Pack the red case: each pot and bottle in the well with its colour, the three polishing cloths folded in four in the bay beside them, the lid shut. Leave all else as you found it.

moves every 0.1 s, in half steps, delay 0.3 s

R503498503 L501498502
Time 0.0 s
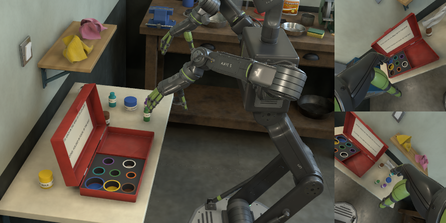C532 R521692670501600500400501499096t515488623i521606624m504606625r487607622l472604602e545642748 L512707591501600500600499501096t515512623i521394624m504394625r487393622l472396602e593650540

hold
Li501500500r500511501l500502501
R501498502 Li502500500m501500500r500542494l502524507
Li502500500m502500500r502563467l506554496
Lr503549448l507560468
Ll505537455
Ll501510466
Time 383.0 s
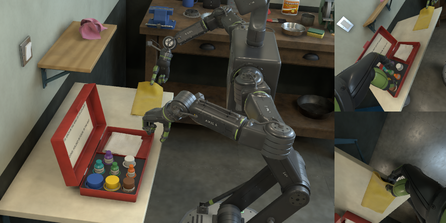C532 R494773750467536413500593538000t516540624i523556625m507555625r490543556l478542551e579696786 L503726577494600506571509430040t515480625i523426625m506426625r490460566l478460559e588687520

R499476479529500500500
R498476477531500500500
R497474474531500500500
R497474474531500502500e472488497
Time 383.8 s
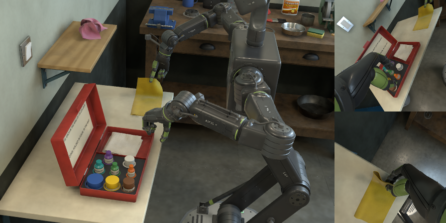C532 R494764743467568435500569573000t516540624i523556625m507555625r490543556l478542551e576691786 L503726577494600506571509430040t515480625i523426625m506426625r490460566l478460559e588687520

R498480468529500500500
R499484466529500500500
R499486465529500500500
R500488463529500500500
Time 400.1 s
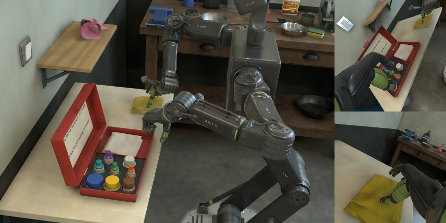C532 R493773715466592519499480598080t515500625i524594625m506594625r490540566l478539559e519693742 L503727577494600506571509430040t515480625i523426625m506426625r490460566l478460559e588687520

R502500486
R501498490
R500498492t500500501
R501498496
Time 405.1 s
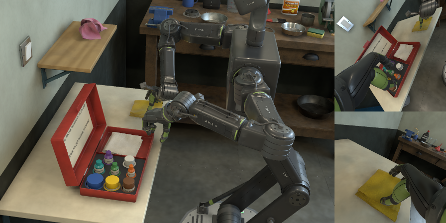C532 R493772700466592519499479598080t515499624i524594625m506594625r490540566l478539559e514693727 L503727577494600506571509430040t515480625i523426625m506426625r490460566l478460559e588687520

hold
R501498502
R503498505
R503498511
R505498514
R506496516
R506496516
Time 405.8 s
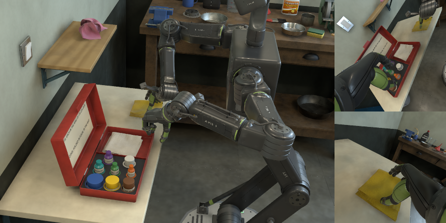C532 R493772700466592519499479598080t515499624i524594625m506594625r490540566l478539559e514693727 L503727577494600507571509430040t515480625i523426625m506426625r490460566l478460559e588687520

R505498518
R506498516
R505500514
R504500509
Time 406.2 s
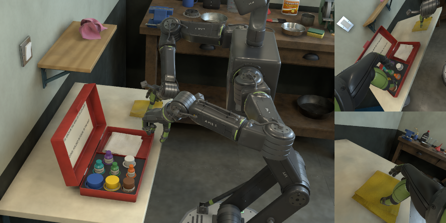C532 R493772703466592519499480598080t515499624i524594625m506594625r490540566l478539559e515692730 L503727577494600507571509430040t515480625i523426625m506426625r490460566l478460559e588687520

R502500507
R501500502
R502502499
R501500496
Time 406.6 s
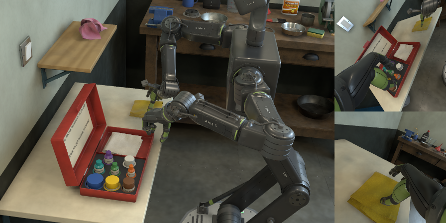C532 R494772706466592519499480598080t515499624i524594625m506594625r490540566l478539559e515692732 L503727577494600507571509430040t515480625i523426625m506426625r490460566l478460559e588687520

R502500494
R501498490
R501498490
R501498490
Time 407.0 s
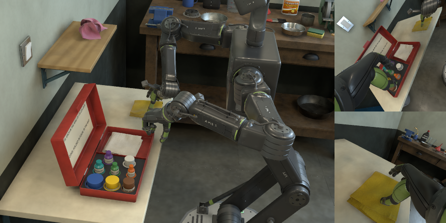C532 R494773705466592519499479598080t515499624i524594625m506594625r490540566l478539559e515692731 L503727577494600507571509430040t515480625i523426625m506426625r490460566l478460559e588687520

R501500490
R501500490
R502498492
R502498492
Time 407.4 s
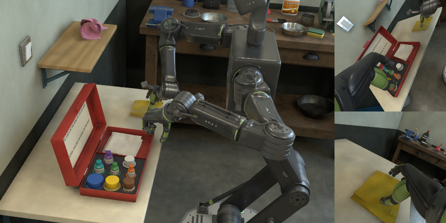C532 R494773703466592519499479598080t515499624i524594625m506594625r490540566l478539559e514693729 L503727577494600507571509430040t515480625i523426625m506426625r490460566l478460559e588687520

hold
R501498498
hold
hold
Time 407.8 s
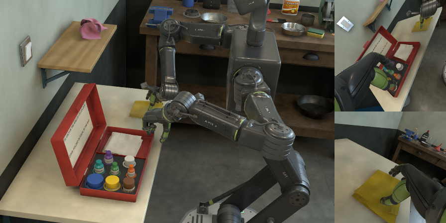C532 R494773701466592519499479598080t515499624i524594625m506594625r490540566l478539559e514693728 L503727577494600506571509430040t515480625i523426625m506426625r490460566l478460559e588687520

hold
R501496504t500499500i500501500m500501500
R500494506t500498500i500502500m500502500
R499492510i500502500
R500488515t500498500i500503500m500502500
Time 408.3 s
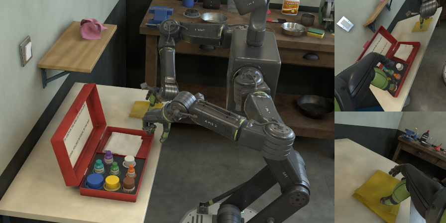C532 R493773700466592519499479598080t515499624i524594625m506594625r490540566l478539559e514694727 L503727577494600506571509430040t515480625i523426625m506426625r490460566l478460559e588687520

R499486518i500502500
R499486520t500497500i500503500m500503500
R498488522
R498490524t500497500i500503500m500503500
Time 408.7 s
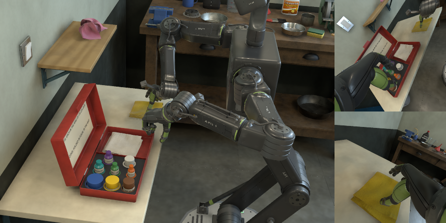C532 R493771702466592519499479598085t515497624i524597625m506596625r490540566l478539559e514692729 L503727577494600507571509430040t515480625i523426625m506426625r490460566l478460559e588687520

R497492526
R498496529498500499500t500498500i500502500m500503500
R498498529
R499498527t500498500i500501500m500502500
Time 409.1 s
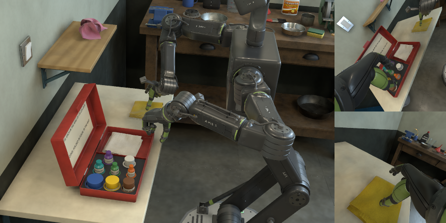C532 R492769707466592519499480598092t515493624i524601625m506600625r490540566l478539559e516689733 L503727577494600507571509430040t515480625i523426625m506426625r490460566l478460559e588687520

R498502522498500501500t500499500
R499504518t500499500i500501500m500501500
R500508515m500501500
R501510511t500499500m500502500
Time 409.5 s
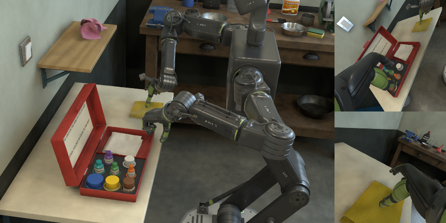C532 R491769713466592518499481598096t515491624i524603625m506602625r490540566l478539559e517688738 L503727577494600507571509430040t515480625i523426625m506426625r490460566l478460559e588687520

R502512507498500499500
R503512505
R502510507
R503508505
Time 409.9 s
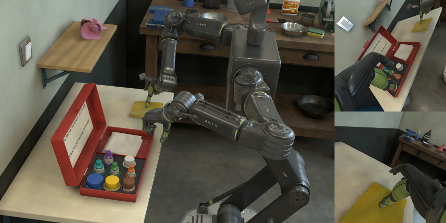C532 R491771715466592517499481598096t515490624i524602625m506604625r490540566l478539559e518688740 L503727577494600507571509430040t515480625i523426625m506426625r490460566l478460559e588687520

R501506504
R501502502498500499500
hold
hold
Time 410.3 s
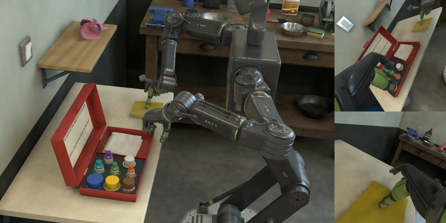C532 R491773716466593516499482598096t515490624i524602625m506605625r490540566l478539559e519690741 L503727577494600506571509430040t515480625i523426625m506426625r490460566l478460559e588687520

R501500504
R502500507
R504500509
R503500511
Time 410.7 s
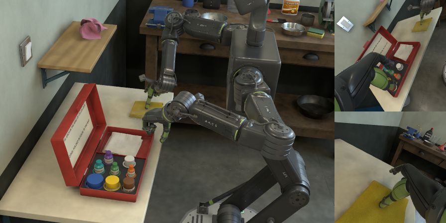C532 R491774716466593516499483599096t515489624i524602625m506605625r490540566l478539559e519690741 L503727577494600506571509430040t515480625i523426625m506426625r490460566l478460559e588687520

R502498515
R504498518
R504500518
R504500518
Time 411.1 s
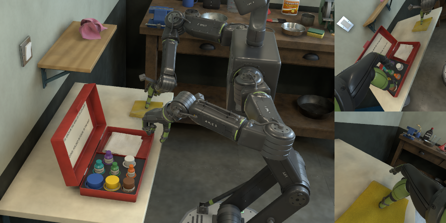C532 R491774718466593515499483599096t516489623i524602625m506605625r490540566l478539559e519690742 L503727577494600507571509430040t515480625i523426625m506426625r490460566l478460559e588687520

R504498518t499502500
R504498518
R504500518
R504500518
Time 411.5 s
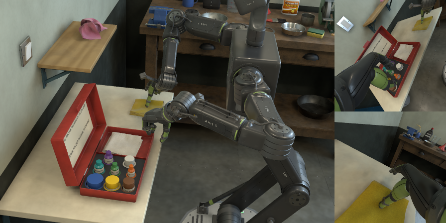C532 R491774721466593515499483599096t516489623i524602625m506605625r490540566l478539559e521689745 L503727577494600507571509430040t515480625i523426625m506426625r490460566l478460559e588687520

R504498516
R505498514
R503500511t499501500
Rt499499499
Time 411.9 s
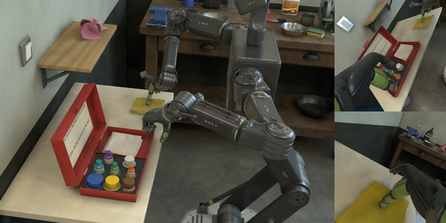C532 R492774724466593515499483599096t515490623i524602625m506605625r490540566l478539559e522688748 L503727577494600507571509430040t515480625i523426625m506426625r490460566l478460559e588687520

R501498504t499497498
Rt499497499
hold
Rt500500501
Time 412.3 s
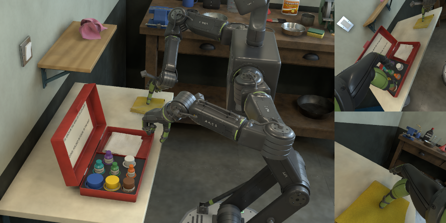C532 R492774726466593516499483599096t515489622i524602625m506605625r490540566l478539559e523688749 L503727577494600507571509430040t515480625i523426625m506426625r490460566l478460559e588687520

Rt500501501
R503498503t500502500
R502500507
R503500513t500500499
R504500518t500498499
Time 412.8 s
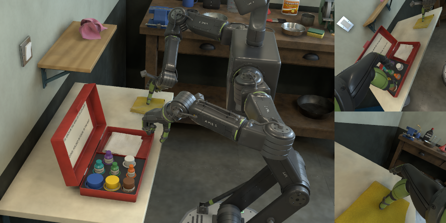C532 R492774726466593516499483599096t514487622i524602625m506605625r490540566l478539559e523688749 L503727577494600507571509430040t515480625i523426625m506426625r490460566l478460559e588687520

R505500520498500501500
R506500522
R506498522t500499500
R506498522498500499500
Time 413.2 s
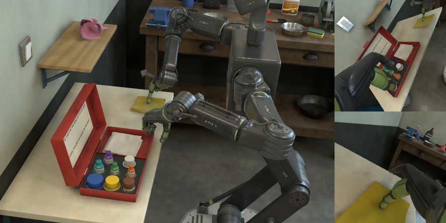C532 R492774728466593516499483599096t515487621i524602625m506605625r490540566l478539559e524687751 L503727577494600507571509430040t515480625i523426625m506426625r490460566l478460559e588687520

R504500522t500501501
R504500524t500503502e517506521
R506500524498500499500t500504503e522508527 Le500498500
R506500524496500501500t500504502e525510530
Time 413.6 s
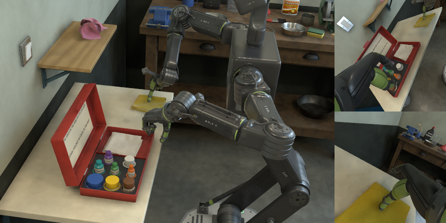C532 R493774732466593514499485599096t515485621i524602625m506605625r490540566l478539559e527687755 L503727577494600507571509430040t515480625i523426625m506426625r490460566l478460559e588687520

R506502524494500500500t500504502e527510530
R506506522492500500500e530510533
R504506522487500501500e534506534
R504508524485500500500t499502500e541510540
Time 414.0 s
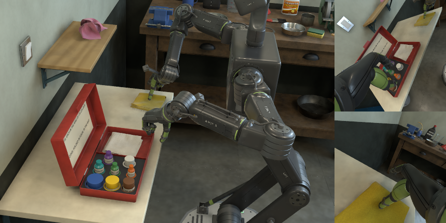C532 R493774737466593512499487599096t515489623i524602625m506605625r490540566l478539559e531687760 L503726577494600507571509430040t515480625i523426625m506426625r490460566l478460559e588687520

R503508526484500500500e545510539
R503508526482500499500t498502500e546506537
R504510524481500501500e551512534
R504508522481500501500e547508531
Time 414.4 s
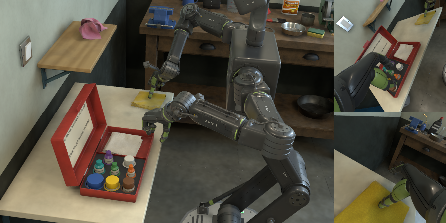C532 R494776741466594504499496600096t516489623i524602625m506605625r490540566l478539559e539689768 L503727577494600507571509430040t515480625i523426625m506426625r490460566l478460559e588686520

R504508522481500501500t498501501e541504524
R503510519479500501500e540502521
R502510515477500500500e546510523
R502512515477500500500t499503501e546516521
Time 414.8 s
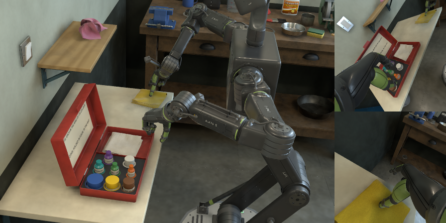C532 R495778745466594490499510600096t515489623i524602625m506605625r490540566l478539559e549691776 L503727577494600506571509430040t515480625i523426625m506426625r490460566l478460559e588686520

R504512516477500500500e543512518
R505512514477500500500
R503514513477500500500
R503514513477500500500t499504501
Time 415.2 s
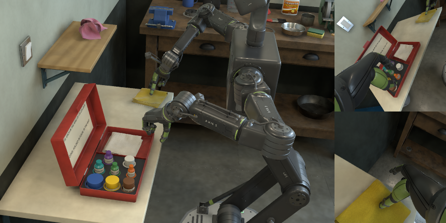C532 R495780748466591475499526597096t514488623i524602625m506605625r490540566l478539559e559693781 L503727577494600507571509430040t515480625i523426625m506426625r490460566l478460559e588687520

R503514513475500500500
R503512511475498500500t500505501
R503512511478498498500
R504512509478500498500
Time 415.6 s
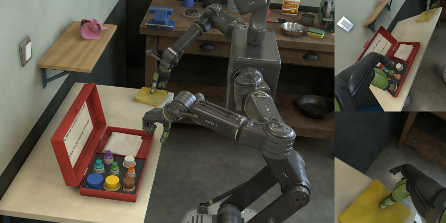C532 R495782750466585459499543590096t515488623i524602625m506605625r490540566l478539559e566694783 L503727577494600506571509430040t515480625i523426625m506426625r490460566l478460559e588686520

R502512507477500500500
R502512507477500500500t499505501
R502512507477500500500
R503510505477500500500
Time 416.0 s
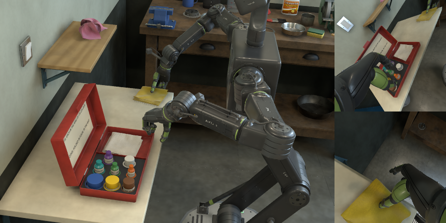C532 R495785752467576444499559581096t515489623i524602625m506605625r490540566l478539559e571694785 L503726577494600506571509430040t515480625i523426625m506426625r490460566l478460559e588686520

R503510505477500500500t499506501
R503512505477500500500t499505501
R503512505477500500500
R503512505477500500500
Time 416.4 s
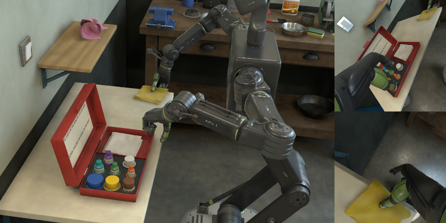C532 R496787752467565432499572569096t515489623i524602625m506605625r490540566l478539559e573695785 L503726577494600506571509430040t515480625i523426625m506426625r490460566l478460559e588686520

R503510503480500499500
R501510502484500500500
R501508502487498501500
R502504501492498500500t499505501
